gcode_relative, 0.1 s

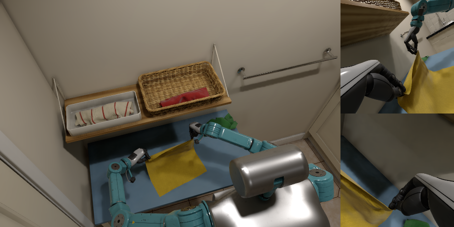R 571 56 160, 4 16 -99, 98 20 7, 0, tips 9 51 121, 20 40 121, 3 57 128. L 520 328 142, 17 -49 -85, -62 62 -48, 0, tips 14 -48 123, 22 -50 125, 3 -47 125. Base. Camera -164 346 1386, 60 -14 -79, -27 -96 -3

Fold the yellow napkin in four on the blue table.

T1 G91 G1 X9.3 Y1.8 Z-7.3
T2 G91 G1 X8.6 Y1.5 Z-5.2 A0.5 B-0.9 C0.9 S0.0
